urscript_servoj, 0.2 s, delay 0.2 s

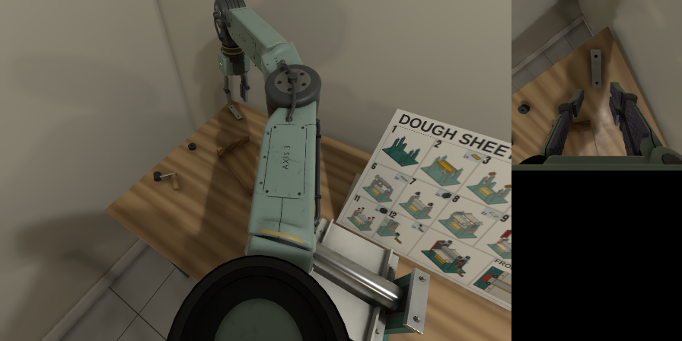R joints 15 101 -95 43 -78 95 1, 906 87 894, -1 0 -100, 47 -89 0, 44. Torso joints 617. Base. Head 2 52. Camera 231 2 1340, 62 2 -79, 3 -100 0
servoj([0.2542, 1.7703, -1.6650, 0.7565, -1.3606, 1.6559, 0.0173])
rq_move(162)
set_torso([0.617])
set_base([0.000, 0.000, 0.0000])
set_head([0.0274, 0.9071])

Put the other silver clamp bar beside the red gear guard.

servoj([0.1297, 1.7185, -1.6910, 0.5439, -1.3950, 1.6231, -0.1125])
